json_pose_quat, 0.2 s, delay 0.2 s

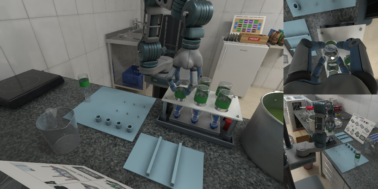R 452 183 198, 0 0 -100, -61 79 0, 55, tips 0 -36 157, 37 0 157, 0 38 157, -36 0 157. Base. Camera 978 218 484, -78 -32 -55, -38 92 1
{"arm": {"position": [0.452, 0.183, 0.198], "rotation": [0.000, -0.321, 0.947, 0.000], "gripper": 0.055, "thumb": [0.000, -0.036, 0.157], "index": [0.037, 0.000, 0.157], "middle": [0.000, 0.038, 0.157], "ring": [-0.036, 0.000, 0.157]}, "base": [0.000, 0.000, 0.000]}

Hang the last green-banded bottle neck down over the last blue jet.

{"arm": {"position": [0.452, 0.183, 0.206], "rotation": [0.001, -0.321, 0.947, 0.000], "gripper": 0.064, "thumb": [0.000, -0.042, 0.157], "index": [0.042, 0.000, 0.157], "middle": [0.000, 0.041, 0.157], "ring": [-0.041, 0.000, 0.157]}}
